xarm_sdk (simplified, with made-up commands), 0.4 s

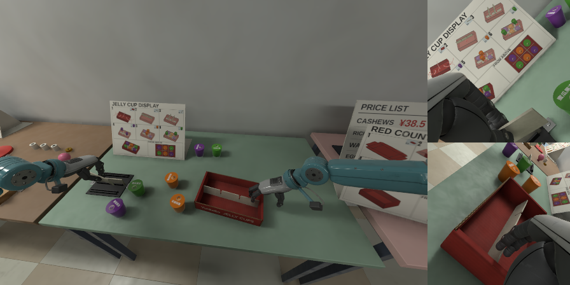R 407 -233 858, -2 -5 -100, 36 93 -5, 80, tips 15 -1 125, 21 94 126, 4 94 125. L 529 396 931, 13 -4 -99, -95 29 -14, 0, tips 14 -38 124, 20 -49 125, 4 -53 124. Base. Camera 149 -8 1384, 77 -7 -64, -9 -100 0
right.set_servo_cartesian([407.3, -232.9, 858.2, -177.1, -0.1, 158.9])
right.set_gripper_position(709)
right.move_thumb(14.8, -1.0, 124.6)
right.move_index(20.7, 93.9, 125.6)
right.move_middle(4.4, 94.2, 125.2)
left.set_servo_cartesian([528.7, 396.5, 931.0, -172.2, 0.0, -106.8])
left.set_gripper_position(0)
left.move_thumb(13.9, -38.0, 124.3)
left.move_index(19.6, -49.3, 125.1)
left.move_middle(3.9, -53.1, 124.5)
base.move(0.0, 0.0, 0.0)

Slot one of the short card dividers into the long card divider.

right.set_servo_cartesian([407.4, -232.9, 858.1, -177.1, -0.1, 158.9])
right.move_thumb(14.9, -0.9, 124.6)
right.move_index(20.7, 94.1, 125.6)
right.move_middle(4.4, 94.4, 125.2)
left.set_servo_cartesian([513.7, 309.3, 931.1, -172.4, -0.8, -124.5])
left.move_thumb(17.4, -58.5, 116.0)
left.move_index(19.7, -40.3, 120.1)
left.move_middle(4.3, -50.0, 122.7)
base.move(0.0, -0.1, 0.0)
